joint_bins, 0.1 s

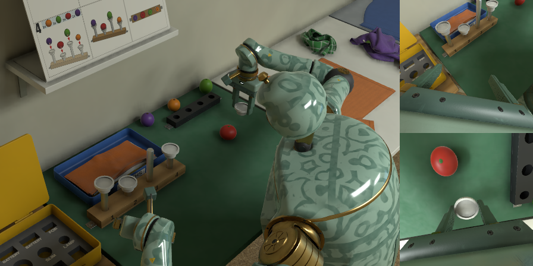R joints 134 109 -112 109 -138 121 -103, 340 -568 64, -1 0 -100, 88 -47 -1, 51. L joints 60 55 -38 136 99 -80 7, 469 121 133, 34 -65 -68, -94 -22 -26, 110. Torso joints 186. Base. Camera 172 1055 1172, 15 -78 -60, -97 -24 7

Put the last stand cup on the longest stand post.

127 123 133 133 129 134 134 95 128 128 128 128 128 128 128 255 128 128 128 128
